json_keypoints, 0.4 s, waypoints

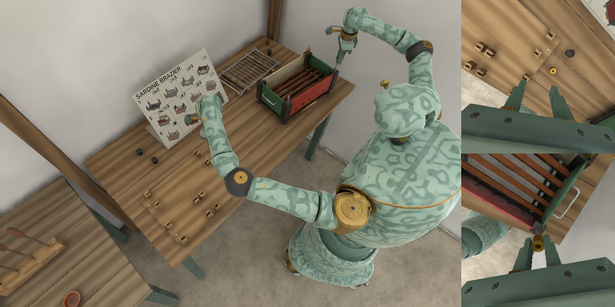R 500 -461 1019, 0 1 -100, 59 -81 -1, 21. L 627 253 996, 0 0 -100, 40 -91 0, 44. Base. Camera 127 638 1912, 38 -36 -85, -73 -68 -4
{"right": {"points": [499.5, -462.1, 1138.7, 487.6, -444.6, 1018.8, 511.7, -477.7, 1018.6]}, "left": {"points": [626.4, 253.5, 1116.3, 639.7, 224.3, 996.3, 613.8, 282.7, 996.3]}, "base": [0.0, 0.0, 0.000]}

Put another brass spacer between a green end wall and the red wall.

{"right": {"points": [498.2, -460.0, 1128.2, 490.0, -447.7, 1008.1, 508.3, -472.8, 1008.3]}, "left": {"points": [626.3, 253.9, 1116.2, 639.8, 224.5, 996.3, 613.9, 282.9, 996.1]}}
